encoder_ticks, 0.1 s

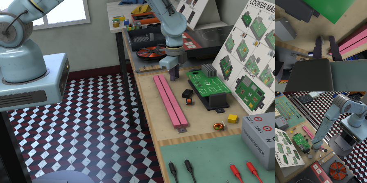R joints 4 56 6 96 -19 33 44, 605 2 14, 0 0 -100, -70 -72 0, 20. Torso joints 542. Camera 383 -993 469, 6 89 -45, 99 -12 -10
2091,2681,2117,3140,1833,2429,2551,20,542

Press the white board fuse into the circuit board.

2091,2680,2116,3142,1834,2427,2552,20,542
